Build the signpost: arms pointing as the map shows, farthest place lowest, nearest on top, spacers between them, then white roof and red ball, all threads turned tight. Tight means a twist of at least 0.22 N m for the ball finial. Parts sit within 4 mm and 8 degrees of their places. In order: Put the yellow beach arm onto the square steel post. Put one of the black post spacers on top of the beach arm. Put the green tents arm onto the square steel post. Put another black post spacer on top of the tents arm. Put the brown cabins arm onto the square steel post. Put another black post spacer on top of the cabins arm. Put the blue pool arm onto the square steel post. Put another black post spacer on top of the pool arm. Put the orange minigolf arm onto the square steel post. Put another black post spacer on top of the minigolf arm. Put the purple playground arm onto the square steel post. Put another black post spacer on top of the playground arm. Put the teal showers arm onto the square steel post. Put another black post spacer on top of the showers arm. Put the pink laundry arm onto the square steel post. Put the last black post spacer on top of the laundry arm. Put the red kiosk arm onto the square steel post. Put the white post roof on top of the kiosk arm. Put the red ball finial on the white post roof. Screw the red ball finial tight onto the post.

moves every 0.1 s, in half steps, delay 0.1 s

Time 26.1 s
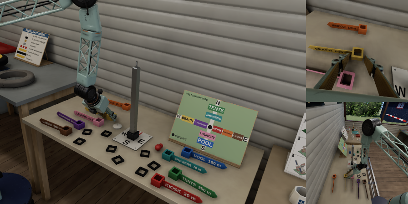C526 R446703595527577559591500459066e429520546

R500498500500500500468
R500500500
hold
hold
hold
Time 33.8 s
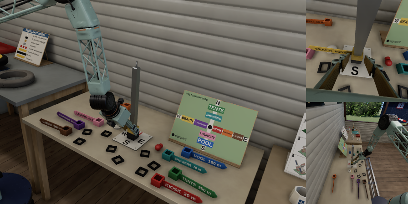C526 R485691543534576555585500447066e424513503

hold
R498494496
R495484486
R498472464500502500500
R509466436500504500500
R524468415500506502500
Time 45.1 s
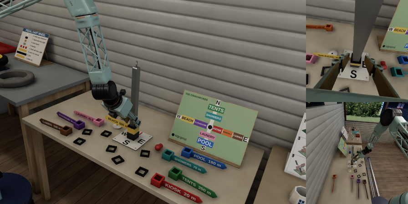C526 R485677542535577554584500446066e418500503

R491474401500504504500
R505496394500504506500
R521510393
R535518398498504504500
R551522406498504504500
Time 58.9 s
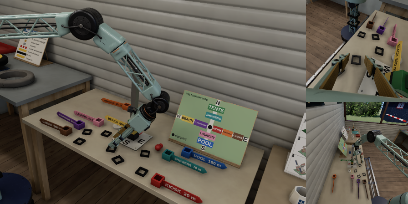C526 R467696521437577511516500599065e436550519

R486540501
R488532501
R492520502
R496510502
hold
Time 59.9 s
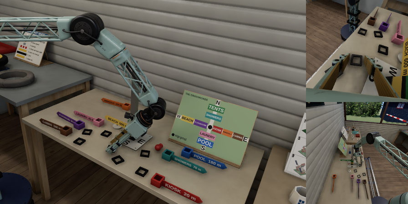C526 R464704521436577510516500599051e437554519

hold
hold
hold
hold
R502486498502498500500
R504466498
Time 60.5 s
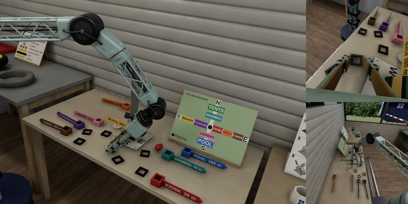C526 R464703521436576510516500599046e437553519

R510436497500496498500
R512412495500490496500
R514394493502486496500
R514392495504484496500
R516390495504480498500
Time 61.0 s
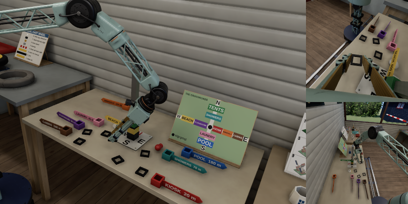C526 R467683520439579507508498600046e434537520

R514390495504478498500
R514390497504478496500
R514390497504476496500
R516390499504476498500
R516392503504476498500
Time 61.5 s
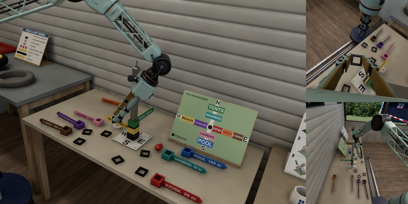C526 R471650519444583497485493599046e425509525

R514392505504476498500
R514390509504478500500
R515392513502478500500
R515394517502478500500
R515394521502478502500
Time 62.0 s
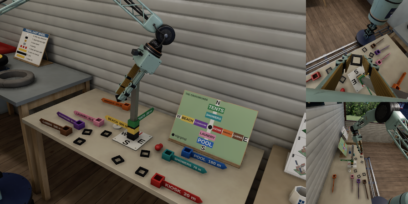C526 R475620521448585489464490593046e416491531

R517396525502478502500
R518398533500476504500
R518398539496476504500
R520404545494474504500
R523410551492470504500
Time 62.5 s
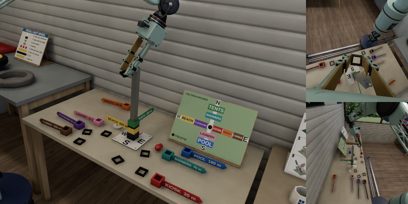C526 R480592530452584477444490582046e410482541

R527422559490468505500
R527440565486466505500
R529464566482466505500
R527484561482468503500
R524510547484472501500
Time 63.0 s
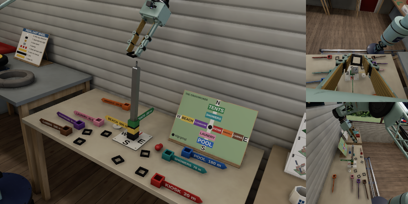C526 R487577547460579454422496563046e409485561

R516526537488478499500
R509532520494486500500
R503526510498494500500
R502514500
R502506500502500498500
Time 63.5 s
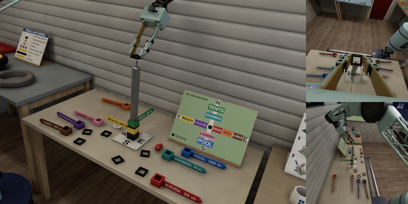C526 R490583552465576445415500553046e409489568

hold
hold
R500514500
R500528498
R500546498
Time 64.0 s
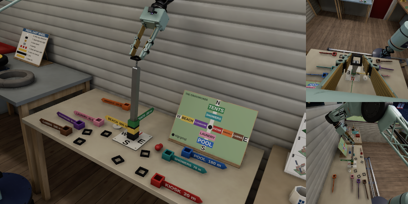C526 R490586552465576445415500553046e410489568

R500552500
R500548500
R500540500
R500542500
R500552500
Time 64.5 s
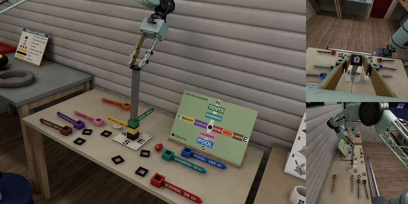C526 R490599552465576445415500553046e412494569

R500572500
R500586500
R500594500
R500596500
R502594500
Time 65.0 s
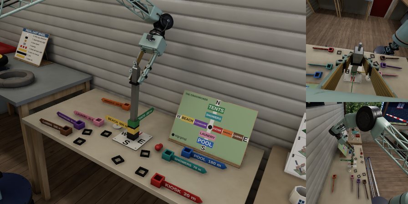C526 R490622552465575445416500554046e418505570

R500594500
R500594500
R500594500
R500594502
R500594500
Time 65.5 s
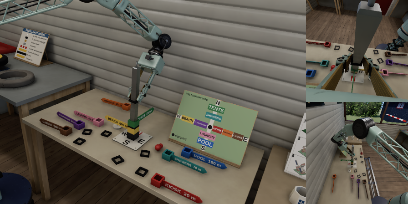C526 R490648552464576445416499554046e424520572

R500594500
R500590500
R502574500
R500556500
R500536500
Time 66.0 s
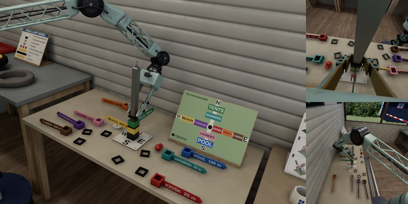C526 R490670552465576445416500554046e428535573

R500520500
R500508502
hold
hold
R500504500502500500519
hold
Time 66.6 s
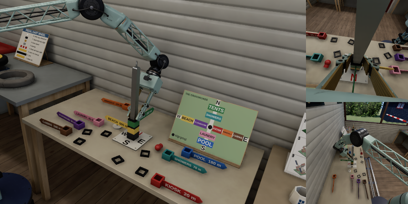C526 R490672552465576445415500553046e428537573

hold
hold
hold
R500498500
R502494504
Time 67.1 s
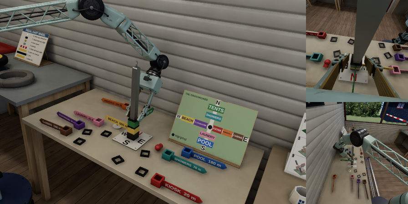C526 R490672552465576445415499553066e428536573

R507484512
R517468529500500498500
R526452547502498496500
R529450562506498496500
R521462567510498495500
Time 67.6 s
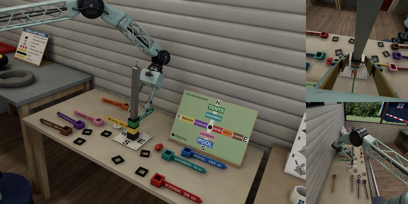C526 R494664559467578446415500552066e427534577

R501484562512496493500
R471498551512496491500
R440506535510498491500
R415504522510500493500
R399500509508500496500
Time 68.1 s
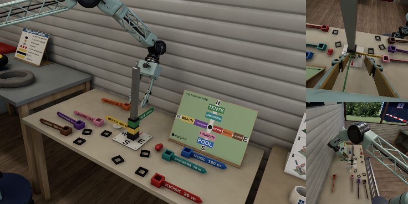C526 R487662573475584453413502550066e419516582

R394498499
R392500495
R392502491
R394506489
R394510489500502506500
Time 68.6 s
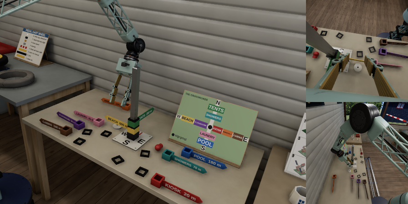C526 R458663572477586455413503549066e408496584

R394514489
R395520487498502506500
R399524487498500506500
R400532489498500506500
R401538487498498506500
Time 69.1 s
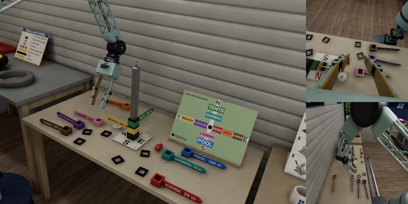C526 R430668569476585453412502548066e403490588

R403544487496498506500
R407548487496498506500
R412554490498498506500
R425556488498498506500
R441554487
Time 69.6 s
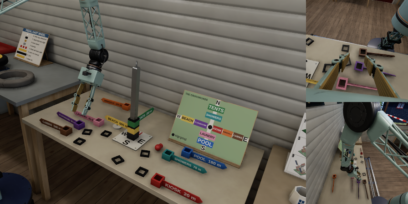C526 R405681565476583449411502545066e403497597

R462544490500500504500
R480532491
R492518496
hold
hold
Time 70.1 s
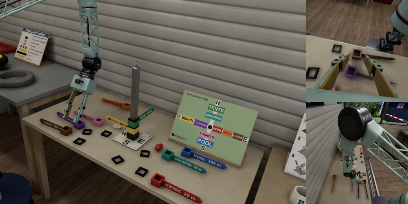C526 R397690563474582448411500545066e406504600

hold
hold
R500510498
R498520494
R497530490
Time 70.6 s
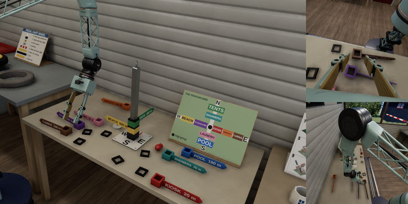C526 R397692563474582449411500545066e407506599

R497536488
R495540488
R495538490
R496528494
R498518496
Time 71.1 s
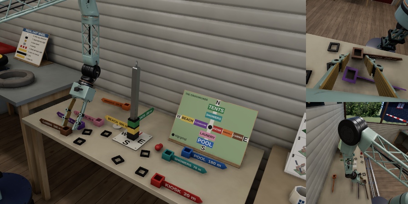C526 R396701560474582449411500545066e411513599

hold
hold
R500500500
R500500500500500500468
hold
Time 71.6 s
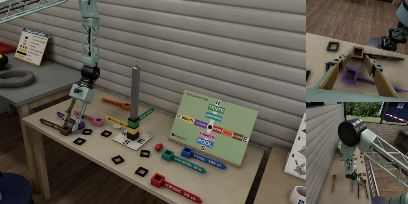C526 R396703560474582449411500545066e411515600

R500500500
hold
hold
hold
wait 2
R502490500500504500500
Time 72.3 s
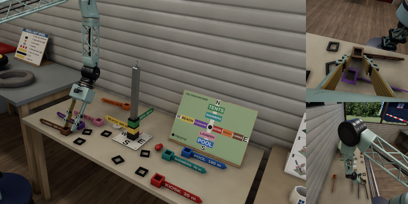C526 R396702560474582449411500545047e411515600

R508476502500512500500
R518454503502522500500
R528438503502530500500
R536426504502534502500
R538422502502536502500
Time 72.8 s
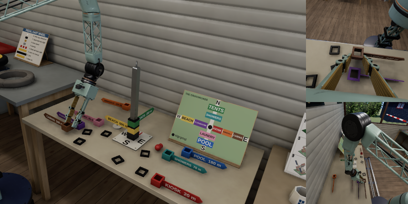C526 R400692560466583455420500560047e411504589

R542422502502538500500
R542424502502538500500
R542424502502536500500
R542426502502536500500
R542424502502538500500
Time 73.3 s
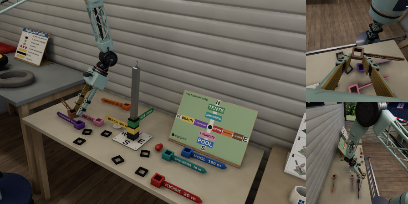C526 R411671561454584471445499584047e409489571

R544426502502538500500
R544426502502536500500
R544426500502536500500
R544424500502536500500
R544426500502536500500
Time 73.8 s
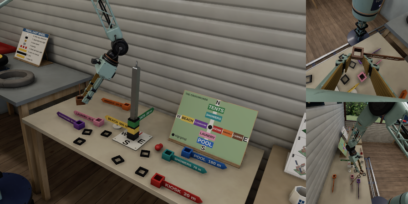C526 R423651562448585490478498597047e404478556

R542426502502538500500
R544426500502538500500
R544428500502536500500
R544430500502536500500
R542432500502536500500
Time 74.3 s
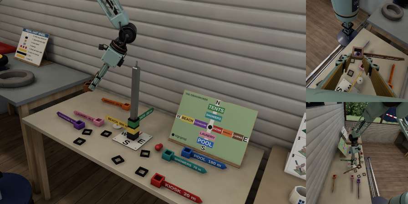C526 R435631562449586509513497599047e399469545

R540432496502536500500
R542436496502536500500
R540440494502536502500
R538446492502538502500
R537448490502538502500
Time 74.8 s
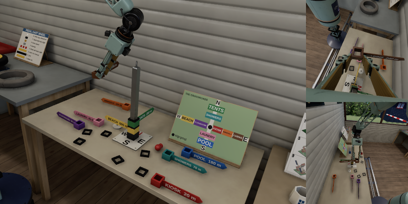C526 R447613561456586526546496589047e394463535

R537450490502536502500
R537456488502536502500
R535458488502536502500
R535458486502536500500
R535460484502536500500
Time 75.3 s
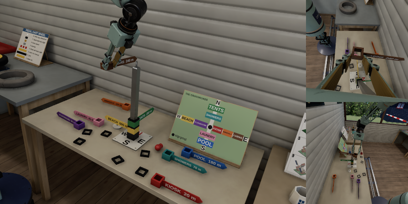C526 R456601558466585541574497568047e389458527

R533462484502536502500
R533464484502538502500
R533464484502538502500
R531466484502536500500
R531468484502536500500
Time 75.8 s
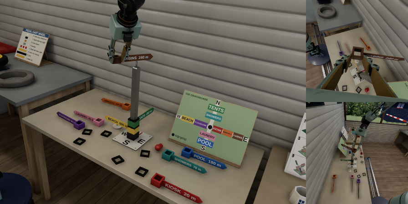C526 R466591554481584551593498538047e384453520

R531468482502536500500
R529468481502536500500
R529472483502536502500
R529474483502536500500
R529476481502536500500
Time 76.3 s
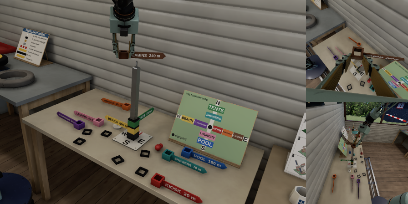C526 R474583549498583555600499504047e377447517

R527478483502538500500
R527482485502538500500
R525486485502536500500
R523492485502536498500
R519498487502534498500
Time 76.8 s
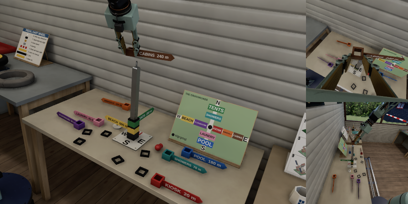C526 R481579545517582554595500469047e370442516

R513504489500530500500
R510510493500524500500
R506512496500516500500
R500510498500510500500
R500504500
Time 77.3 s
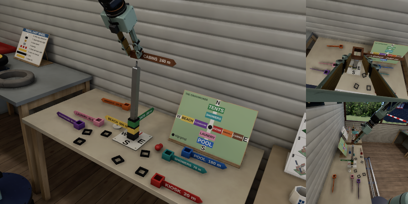C526 R484581543530582549585500448047e367440517

hold
hold
R500498500500500498500
hold
hold
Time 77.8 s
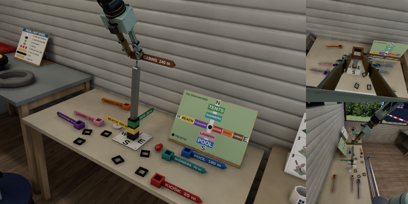C526 R484582543530582549585500447047e367440517

R500512500
R500526500
R500542500
R498550498
R500548498
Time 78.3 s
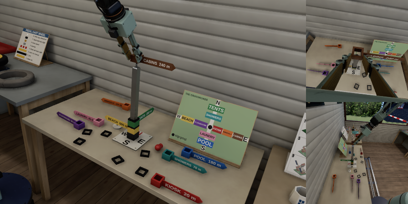C526 R484589543530582549585500447047e371443516

R500538500
R498536500
R498548500
R500566500
R500580500
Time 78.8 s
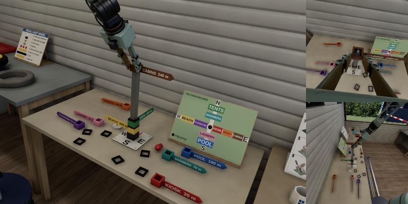C526 R484602543531582549585500447047e378449515

R500590498
R498592498
R498590498
R500590500
R500592500
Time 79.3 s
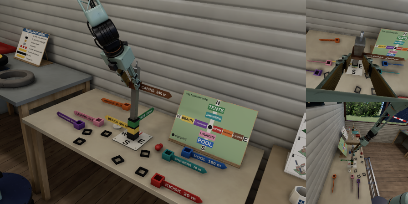C526 R484627543530582549585500447047e393463512

R498592500
R498590500
R498590498
R500590498
R500584498
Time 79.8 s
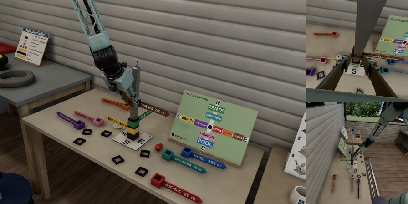C526 R484652543530582549585500447047e407480510

R500568500
R498552500
R498534500
R500518500
R500506500
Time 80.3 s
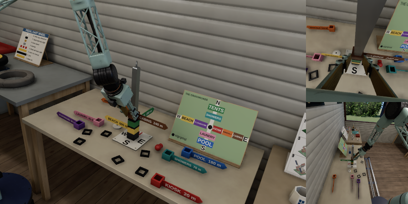C526 R484668543530582549585500447047e413490509

hold
hold
R500502500500500500518
hold
hold
hold
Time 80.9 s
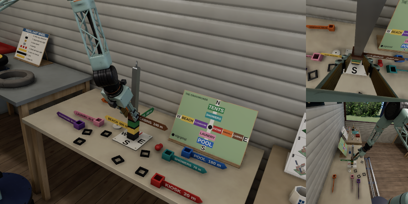C526 R484668543530582549585500447063e413490509

R498498498
R496490492500496500500
R493482482500490500500
R490478465502482500500
R489480449502472500500
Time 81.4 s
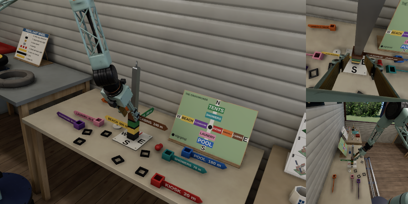C526 R483666540528582550587500451065e412489505

R489486439504466502500
R493496438504464502500
R495506436504462502500
R495510438504462502500
R495512438502464502500
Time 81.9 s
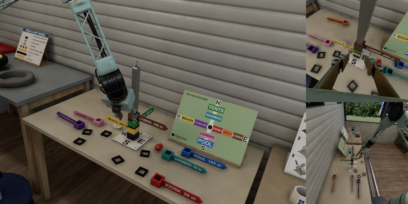C526 R481664524510580559598501482065e413497491

R497514442502464502500
R497518442502464502500
R499524444502464502500
R499532450502466500500
R498540454502466498500
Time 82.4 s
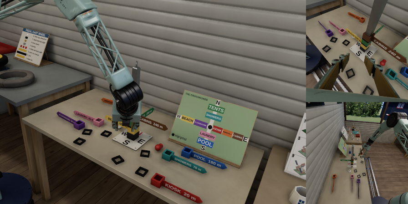C526 R480668508488579560599503516066e418514482

R498548460504464498500
R498556464504464498500
R496562468502464498500
R493564474502466498500
R493562484502472500500
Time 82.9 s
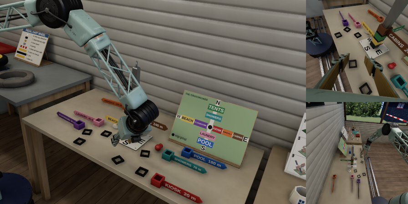C526 R479682497469577555588501548066e425538479

R492558494502478500500
R492544502500484498500
R494530504498492498500
R498512504
hold
